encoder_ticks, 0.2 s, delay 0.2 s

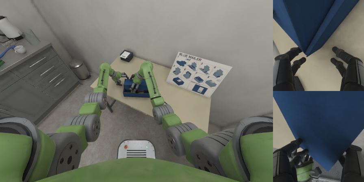R joints -15 22 18 70 61 -118 -120, 593 36 918, 12 42 -90, -99 3 -12, 80, tips 18 -51 146, 18 45 147, -18 42 147, -18 -38 146. L joints 4 35 17 35 55 -89 -42, 692 127 849, 23 -44 -86, -45 74 -50, 74, tips 19 45 147, 18 -45 147, -18 -45 147, -18 45 147. Torso joints 751. Base. Head 0 57. Camera 103 0 1584, 54 0 -84, 0 -100 0
1877,2300,2250,2844,2747,711,679,80,18,-51,146,18,45,147,-18,42,147,-18,-38,146,2096,2441,2244,2442,2671,1031,1570,74,19,45,147,18,-45,147,-18,-45,147,-18,45,147,751,0,0,2048,2047,2701

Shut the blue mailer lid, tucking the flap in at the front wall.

1876,2293,2247,2844,2748,715,679,65,18,-43,147,18,43,147,-18,39,147,-18,-38,147,2096,2440,2245,2442,2672,1029,1570,74,19,45,147,18,-45,146,-18,-45,147,-18,45,147,751,0,0,2048,2046,2701
